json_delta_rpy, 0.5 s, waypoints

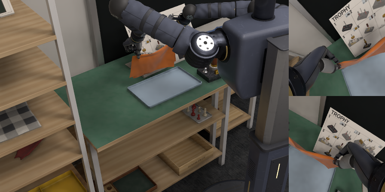R 644 115 978, -6 17 -98, 97 24 -2, 0, tips 15 41 125, 17 53 126, 7 45 63, -10 43 56, -22 42 51. L 594 311 979, 1 -9 -100, -97 -25 2, 0, tips 15 -39 125, 17 -52 126, 7 -45 63, -10 -43 56, -22 -42 51. Base. Camera -979 761 1918, 77 -23 -59, -33 -94 -6

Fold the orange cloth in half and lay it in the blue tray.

{"right": {"position": {"x": 0.3, "y": 0.1, "z": -51.9}, "thumb": {"thumb_x": 3.2, "thumb_y": 30.1, "thumb_z": -14.5}, "index": {"index_x": 5.6, "index_y": -31.0, "index_z": -16.1}, "middle": {"middle_x": 0.0, "middle_y": -0.2, "middle_z": 0.7}, "ring": {"ring_x": -0.2, "ring_y": 0.3, "ring_z": -0.2}, "little": {"little_x": 0.2, "little_y": -0.1, "little_z": 0.3}}, "left": {"position": {"x": -0.3, "y": 0.3, "z": -52.1}, "thumb": {"thumb_x": 3.1, "thumb_y": -31.5, "thumb_z": -14.9}, "index": {"index_x": 5.8, "index_y": 29.9, "index_z": -16.0}, "middle": {"middle_x": 0.0, "middle_y": 0.0, "middle_z": -0.1}, "ring": {"ring_x": -0.5, "ring_y": 0.4, "ring_z": 0.1}, "little": {"little_x": 0.4, "little_y": 0.0, "little_z": 0.1}}}
